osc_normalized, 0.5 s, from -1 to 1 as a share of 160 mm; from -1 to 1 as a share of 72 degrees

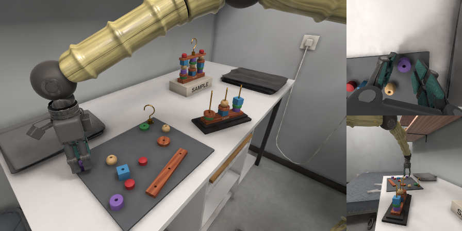R 870 201 824, -1 0 -100, 82 -57 -1, 46. Camera 457 412 1204, 41 -75 -52, -87 -49 1

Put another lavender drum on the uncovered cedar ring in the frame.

[-0.003, 0.002, -0.044, -0.007, 0.002, 0.000, 0.68]
